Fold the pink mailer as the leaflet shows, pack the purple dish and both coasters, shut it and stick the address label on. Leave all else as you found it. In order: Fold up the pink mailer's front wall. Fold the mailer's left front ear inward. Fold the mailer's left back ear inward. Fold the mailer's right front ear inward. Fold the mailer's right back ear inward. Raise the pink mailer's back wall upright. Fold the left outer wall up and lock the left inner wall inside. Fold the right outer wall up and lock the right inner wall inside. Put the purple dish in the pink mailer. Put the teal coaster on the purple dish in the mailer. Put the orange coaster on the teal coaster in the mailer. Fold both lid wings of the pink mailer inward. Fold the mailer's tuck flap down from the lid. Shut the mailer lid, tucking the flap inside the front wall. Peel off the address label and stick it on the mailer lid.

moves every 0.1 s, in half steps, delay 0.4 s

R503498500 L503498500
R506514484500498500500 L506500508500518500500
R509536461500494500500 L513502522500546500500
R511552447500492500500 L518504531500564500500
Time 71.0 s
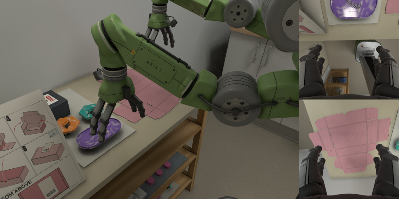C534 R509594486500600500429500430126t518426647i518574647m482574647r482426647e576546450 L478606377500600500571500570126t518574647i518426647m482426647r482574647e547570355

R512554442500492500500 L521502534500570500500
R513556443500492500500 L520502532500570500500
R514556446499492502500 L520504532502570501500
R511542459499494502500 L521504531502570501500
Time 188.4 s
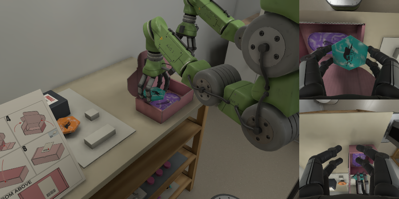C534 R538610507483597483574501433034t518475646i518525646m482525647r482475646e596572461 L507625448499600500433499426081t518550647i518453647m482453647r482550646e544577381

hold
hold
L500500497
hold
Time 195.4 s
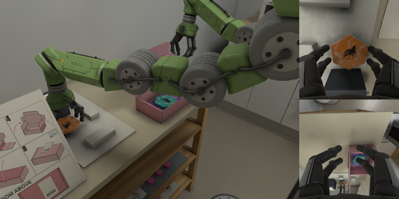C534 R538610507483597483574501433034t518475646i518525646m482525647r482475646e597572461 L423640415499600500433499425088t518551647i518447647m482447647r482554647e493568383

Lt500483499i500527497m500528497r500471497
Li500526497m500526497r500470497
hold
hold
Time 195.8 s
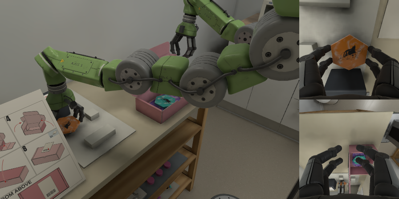C534 R538610507483597483574501433034t518475646i518525646m482525647r482475646e597572461 L423640415499600500433499425086t518553647i518451646m482451646r482550646e493568383

hold
hold
hold
L506496500
L507496501
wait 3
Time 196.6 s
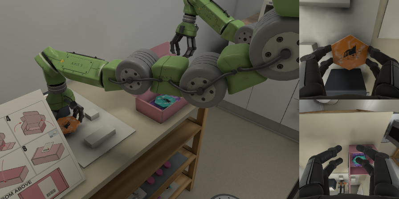C534 R538610507483597483574501433034t518475646i518525646m482525647r482475646e597572461 L423640415499600500433499425081t518550647i518453647m482453647r482550646e493568383

L511472497
L521448495
L541436494
L563440494
L585454500
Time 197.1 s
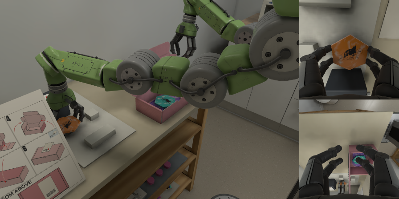C534 R538610507483597483574501433034t518475646i518525646m482525647r482475646e597572461 L423640415499600500433499425081t518550647i518453647m482453647r482550646e494569383

L598470507
L607484512
L608492516
L610496517
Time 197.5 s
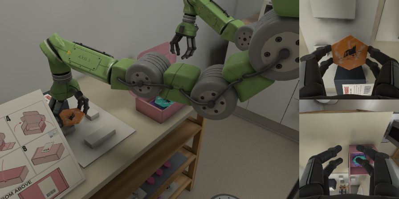C534 R538610507484597483574500433034t518475646i518525646m482525647r482475646e597572461 L431629414498600500434499425081t518550647i518453647m482453647r482550646e502570380

L610498517
L608498519
L607498523
L602498535
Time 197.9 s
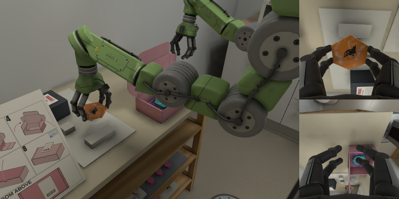C534 R538610507484597483574500433034t518475646i518525646m482525647r482475646e597572461 L452624417497600500434498425081t518550647i518453647m482453647r482550646e519575377

L594500546
L584504562
L579506574
L576504577
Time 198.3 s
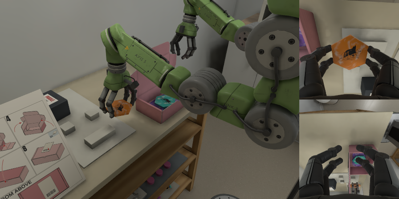C534 R538610507483597483574500433034t518475646i518525646m482525647r482475646e596572461 L475624421497600500434498425081t518550647i518453647m482453647r482550646e535577373

L576504577
L576504577
L572504570
L545502542
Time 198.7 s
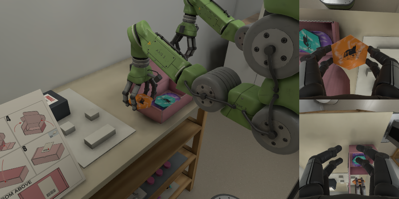C534 R538610507483597483574501433034t518475646i518525646m482525647r482475646e596572461 L493625434498600500434498425081t518550647i518453647m482453647r482550646e542576375

hold
hold
L498498496
hold
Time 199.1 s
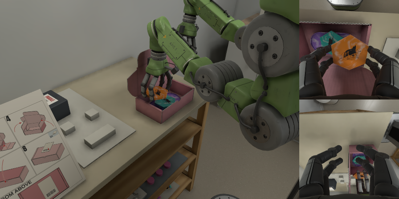C534 R538610507483597483574501433034t518475646i518525646m482525647r482475646e596572461 L509626451498600499434498425081t518550647i518453647m482453647r482550646e545575383

hold
L499498499
L497500497
hold
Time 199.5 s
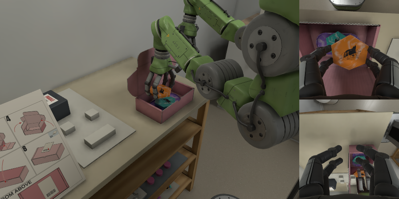C534 R538610507483597483574501433034t518475646i518525646m482525647r482475646e597572461 L511626453499600500434499425081t518550647i518453647m482453647r482550646e546574384

hold
hold
L519520518501502499500
L535542536
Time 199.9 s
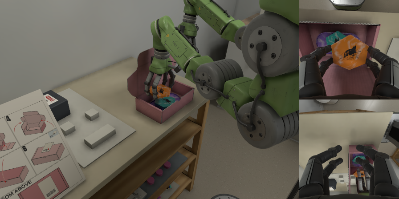C534 R538610507483597483574501433034t518475646i518525646m482525647r482475646e597572461 L511626453499600500434499425081t518550647i518453647m482453647r482550646e545575384

L535550536
L526546525501500499500
L516544512
L506542503t500489501i500519499m500519499r500478499
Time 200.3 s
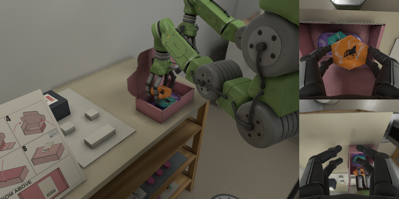C534 R538610507483597483574501433034t518475646i518525646m482525647r482475646e597572461 L513630455499600500433500426081t518550647i518453647m482453647r482550646e546575385

L501524499t500496500i500506500m500507500r500492500
L501506496500500500500t500501500i500499500m500499500r500501500
Lt500501500i500499500m500499500r500501500
L501500499t500502500i500499500m500498500r500501500
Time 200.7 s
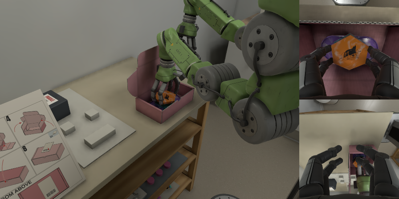C534 R538610507483597483574501433034t518475646i518525646m482525647r482475646e597572461 L518640460500600500433500426081t518550647i518453647m482453647r482550646e547579388

Lt500502500i500498500m500498500r500502500
Lt500505500i500493500m500494500r500505500
Lt500508499i500489500m500490500r500510500
Li500491500r500507500
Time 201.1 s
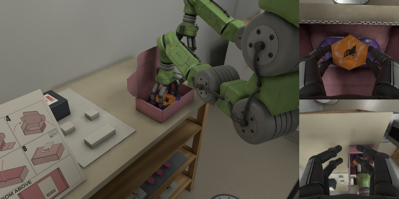C534 R538610507483597483574501433034t518475646i518525646m482525647r482475646e597572461 L518642460500600500433500426085t518552647i518451647m482451647r482552646e547581388

Lr500503500
Lt500501500
hold
hold
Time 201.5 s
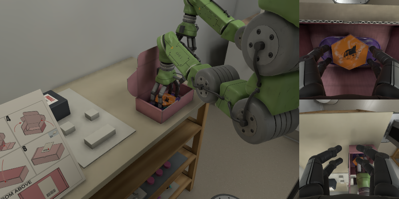C534 R538610507483597483574501433034t518475646i518525646m482525647r482475646e597572461 L518642460500600500433500426100t518559647i518443647m482443647r482559647e547581388

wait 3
L494456489500506500500t500493500i500505500m500505500r500494500
L487416479500512500500t500487500i500511500m500511500r500489500
Re499498501 L473412464501520501500t500488500i500512500m500512500r500488500e492482485
L461428450501530501500i500512500m500512500r500488500
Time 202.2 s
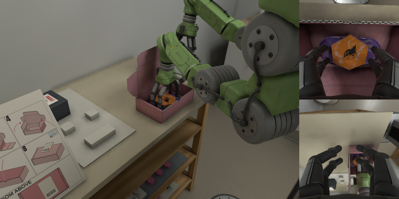C534 R538610507483597483574501433034t518475646i518525646m482525647r482475646e597572461 L518642460500600500433500426105t518561646i518440647m482440647r482560647e547581388

L451448441501542501500t500497500i500512500m500512500r500488500
L447466437503548503500t500497500i500512500m500512500r500488500
L444480434506552505500t500494500i500512500m500512500r500488500
L444486434506552505500t500492500i500512500m500512500r500488500
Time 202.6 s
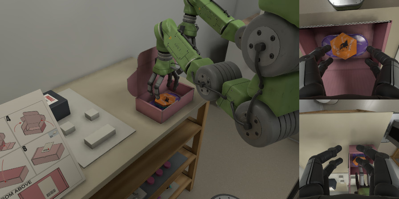C534 R538611507483597482574501433034t518475646i518525646m482525647r482475646e597572461 L514628455500600501425500434082t518548646i518451647m482451647r482549647e546577386

L446488438506554505500t500491500i500512500m500511500r500488500
L446488444506554505500t500488500i500505500m500505500r500495500
L447486454507554504500t500488500i500505500m500504500r500496500
L449484466507554501500t500499499i500504499m500504499r500497499
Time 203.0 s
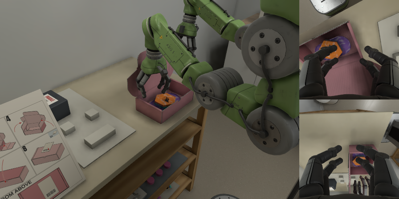C534 R538610507483597482574501433034t518475646i518525646m482525647r482475646e597572461 L502621442498600506406500465062t518543646i518465647m482465647r482535647e545578378

L448482476506554500500t500495499i500513497m500513497r500487497
L448482482507554498500t500496500i500501500m500501500r500499500
L452482490507552498500t500494500i500506499m500505499r500495499
L453480500508552497500t500500501i500495501m500495501r500505501
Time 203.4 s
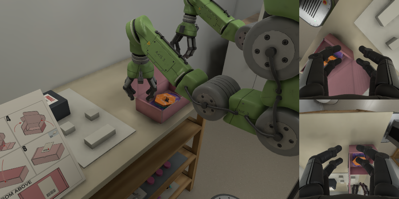C534 R538610507483597483574501433034t518475646i518525646m482525647r482475646e597572461 L490618432499599512400499505040t518529647i518473647m482473647r482527647e542581372

L456476524510552495500t500499501m500496501r500504501
L462476544510548493500i500495501
L480484533507530496500t500499500e459468530
L495492512
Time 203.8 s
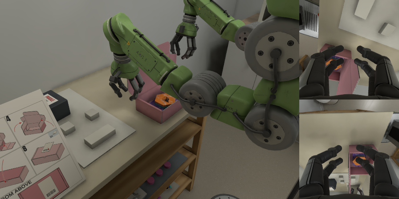C534 R538610507483597483574501433034t518475646i518525646m482525647r482475646e597572461 L479615429507599516410499544029t518525646i518480646m482480646r482521645e534579373

L503496500501500501500
hold
L504498498
R497500494t500502500i500498500m500497500r500502500 L506500503t500497500i500503500m500503500r500498500
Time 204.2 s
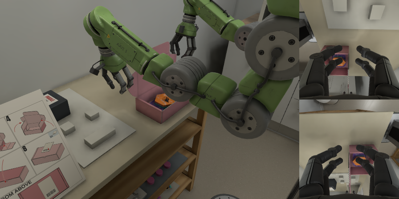C534 R538610507483597483574501433034t518475646i518525646m482525647r482475646e597572461 L473611436517597518426500568034t518525647i518475646m482475647r482525646e522572380

R481500477t500507500i500492500m500492500r500508500 L525500520499498499500t500491500i500508500m500508500r500492500
R463498457499502499500t500511500i500489500m500489500r500511500 L544500538t500493500i500506500m500506500r500494500
R457498449t500502500i500496499m500495499r500505499 L551498545499498499500t500491497i500514496m500514496r500486496
R463498455t500513495i500480492m500479491r500520492 L544498541t500498500i500502500m500502500r500499500
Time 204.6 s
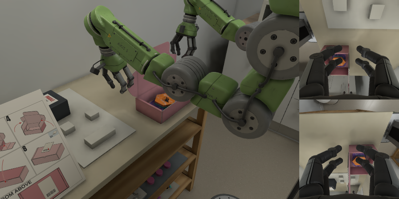C534 R538610507483597483574501433034t518475646i518525646m482525647r482475646e597572461 L473611436516597518426499567034t518525647i518475647m482475647r482525646e523572380

R479498472t500503500i500497500m500497500r500503500 L526498525t500497501i500503501m500503501r500497501
R493498490t500507498i500490497m500490497r500510497 L509498508t500498499i500504499m500504499r500496499
Rt500514492i500480489m500479488r500522488 Lt500483492i500525488m500525488r500475488
Rt500527484i500465476m500463474r500536475 Lt500497501i500503501m500503501r500498501
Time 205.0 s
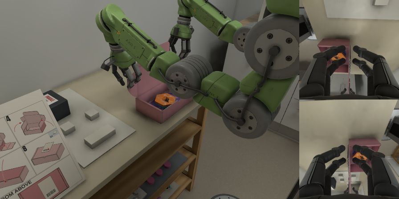C534 R530610498484597482573500432017t518483646i518516646m482515646r482484646e594571458 L482611444517597517425501567013t518515645i518486645m482486645r482514645e526572383

Rt500526484i500466475m500463472r500537473 Lt500505503i500494503m500495503r500505503
Re497502503 Lt500492496i500512494m500513493r500486493e501490499
Ri500466475 Lt500475485i500534478m500535477r500465478
Lt500469480i500541469m500541468r500458469
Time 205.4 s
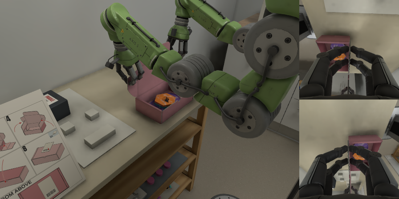C534 R528611496484597482573500432000t518492643i518505642m482506643r482493643e593572457 L483611446517597517425501566000t518509644i518494643m482493643r482508643e527572384

Lt500472482i500538471m500539470r500460470
hold
hold
Lm500539470
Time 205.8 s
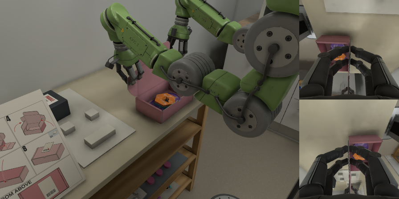C534 R528610496484597482573500432000t518493643i518505642m482506643r482493643e593572457 L483611446517597517425501566000t518508644i518495643m482494644r482507644e527571384

hold
L503496497
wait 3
R507498493500526500500 L508496494500474500500
R512498487500552500500 L515496490500446500500
R515496481500566500500 L519496488500434500500e533524473
R512496478500572500500 L524496489500428500500
R508498477500574500500 L522498494500426500500
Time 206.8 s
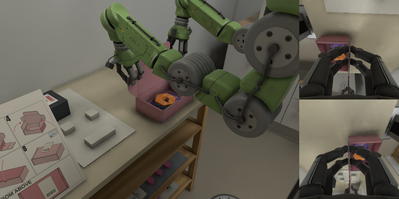C534 R528610496484597482573500432000t518493643i518505642m482506643r482493643e593572457 L483611446517597517425501566000t518507644i518495643m482494644r482506644e527571384

R504500479500574500500 L521498498500426500500
R501502479500574500500 L521500501500426500500
R499500477500574500500e508500483 L521500504500426500500e516554507
R499498477500572500500 L523498505500428500500e510556512
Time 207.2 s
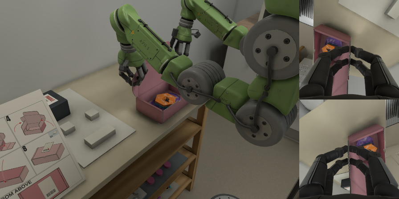C534 R530610493478597491536500407000t518493643i518505642m482506643r482494643e599575450 L487610444507597523403501526000t518507644i518495643m482494644r482506644e534575378

R496500477500570503500 L521500506503430500500e517522505
R496500477503566506500 L521500506504434501500e520510499
R499502477505560510500e504510487 L521502504507440504500e521520498
R505506477508550515500 L524504498513448509500
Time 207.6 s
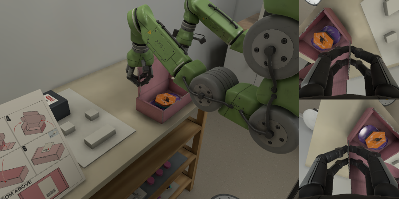C534 R531610489477597505481500402000t518493643i518505642m482506643r482494643e603577443 L491610444493597523404500471000t518507644i518495643m482494644r482506644e541580376

R510510474515540522500 L527506492520460516500
R520516472521522528500 L529514483526478525500
R526520472527508533500 L530518476529492530500
R529528472531500537500 L532524472531498534500
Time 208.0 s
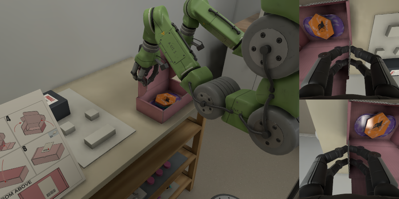C534 R530611485479596518437501422000t518493643i518505642m482506643r482494643e605579438 L494611446481596519429500429000t518507644i518495643m482494644r482506644e545585376

R530532473535498538500 L530530473534500537500
R529536478537498537500 L526534478534502540500
R526538481537496537500 L522536479533504541500
R522540485539494534500 L518538478530508541500
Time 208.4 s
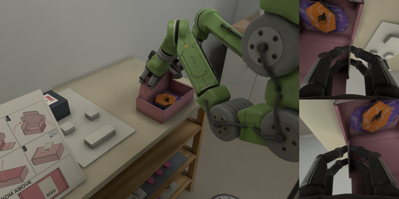C534 R533614480466587536423496436000t518493643i518505642m482506643r482494643e619588428 L500614443461587531444504417000t518507644i518495643m482494644r482506644e555596363

R519538488538492530500 L515536481524510539500t500479487i500530480m500532478r500469479
R512526492525492518500 L510524490515506525500t500492497i500511495m500512495r500488495
Lt500501500i500500501m500501500r500501500
Ri500466476m500463472r500537472 Lt500501500i500499500m500499500
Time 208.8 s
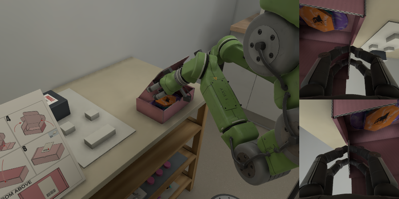C534 R538620476444563555426492433000t518493643i518505642m482506643r482494643e644598419 L505620438439562550442508419000t518507644i518495643m482494644r482506644e566605338

Lt500501499i500499499m500499499r500501499
Lt500501499i500498499m500499499r500501499
L500500500t500505500i500492501m500493500r500506500
Lt500509501i500490502m500490501r500510501
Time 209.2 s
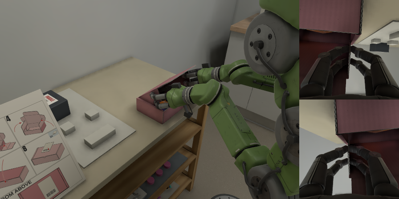C534 R541624474434544561430495429000t518493643i518505642m482506643r482494643e656600417 L507624436432544559437505423000t518509645i518494644m482493645r482507645e568607325

Lt500509501i500490502m500491502r500509502
Lt500504502i500493502
L504498496t500501501m500497501
L529482475
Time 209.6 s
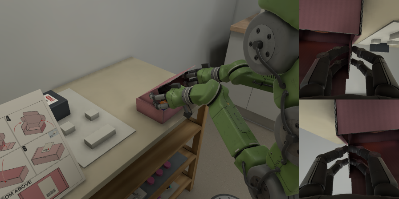C534 R541625475434544561430495429000t518493643i518505642m482506643r482494643e656600417 L506625436432544559437506423006t518513645i518491644m482490644r482510644e568607325

Re500498500 L555464453e481490441
L565456443499502501500i500499500
L563456444496504504500t500502500i500496500m500497500r500504500
L548456460488508508500t500504500i500495500m500495500r500505500
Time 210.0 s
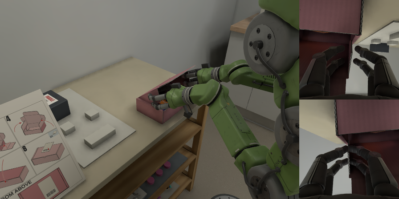C534 R541625475434544561430495429000t518493643i518505642m482506643r482494643e656600417 L507624436432544559437506423023t518520647i518481646m482481646r482519646e568606325

L533458479478514515500
L518460498467522524500
L508460512457530528500
L501460517452532531500
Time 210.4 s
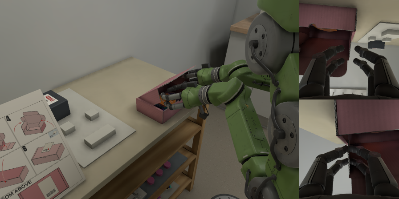C534 R541625475434544561430495429000t518493643i518505642m482506643r482494643e656600417 L520616425433544559435504424025t518521647i518480646m482480646r482520646e561602312

L501462520453532533500
L502468521453534533500
L505474524453534533500
L511482527454536534500
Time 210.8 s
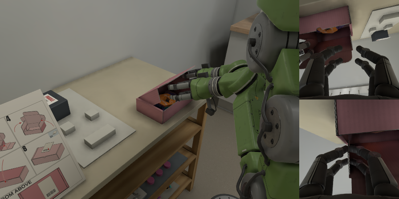C534 R540625475434544561430495429000t518493643i518505642m482506643r482494643e656600417 L524607424435548559426476437032t518524647i518476647m482476646r482524646e557600313

L519492529454536534500
L522498532456536533500
L524500533456536533500
L525502532456538533500
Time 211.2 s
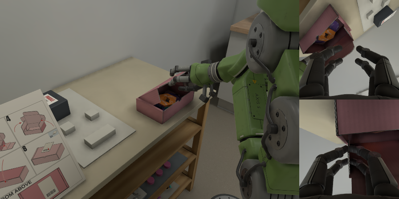C534 R541625475434544561430495429000t518493643i518505642m482506643r482494643e656600418 L525600428437553557424441472032t518524647i518476647m482476646r482524646e559600323

L522502529459536530500
L513502518475522518500
hold
hold
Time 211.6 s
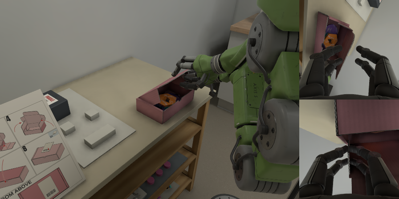C534 R540625475434544561430495429000t518493643i518505642m482506643r482494643e656600418 L529600435439556555440421514032t518524647i518476647m482476646r482524646e559600332

L499498499500500500500
hold
L500500500
hold
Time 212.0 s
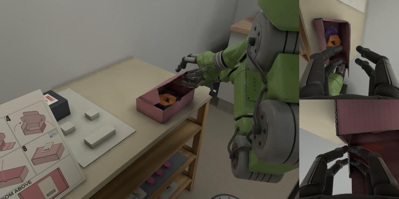C534 R540625475434544561430495429000t518493643i518505642m482506643r482494643e656600418 L532600439440559554456419539032t518524647i518476647m482476646r482524646e559600338

hold
L500500500
R499500501 L500502500
hold
L500500500
hold
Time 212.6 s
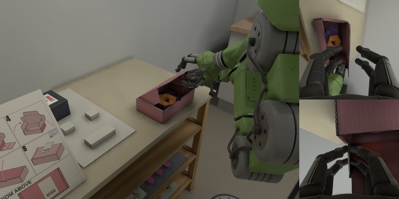C534 R540625475434544561430495429000t518493643i518505642m482506643r482494643e656600418 L532600439440559554456419539032t518524647i518476647m482476646r482524646e559600338

hold
Re501486501 L492510514t500494500i500505500m500505500r500495500
L483520527499500499500t500489500i500511500m500511500r500490500
L478526529t500495499i500507499m500506499r500494499
R500500500i500467477m500462471r500537471 L480526522t500485494i500523491m500522491r500478491
L488514510t500497500i500503500m500503500r500498500
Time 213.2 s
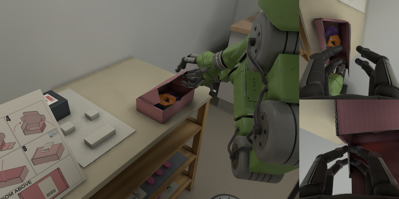C534 R540625475434544561430495429000t518493643i518505642m482506643r482494643e656600418 L532601439440559554456419539032t518524647i518476647m482476646r482524646e559600338

L496504502i500499502m500499502r500500502
Lt500496499i500508497m500507498r500492498
Lt500481490i500527485m500526486r500473486
Lt500472482i500539472m500538473r500461473
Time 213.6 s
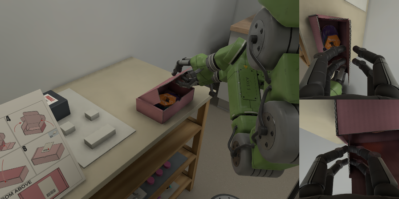C534 R540625475434544561430495429000t518493643i518505642m482506643r482494643e656598418 L528606445440560554456420540009t518513645i518488644m482487644r482513644e561600341

Lt500473482i500538471m500536473r500461471
Lt500474483
Li500537472
hold
